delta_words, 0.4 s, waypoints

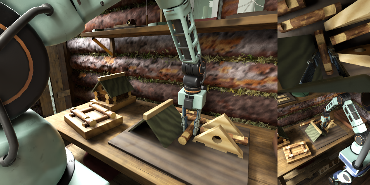R 224 351 592, 8 99 12, 80 1 -59, 32. Base. Camera 391, 0 29 96, 100 1 0

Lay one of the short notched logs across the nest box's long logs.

R left 5 up 23 away 3 close 32 B500500500
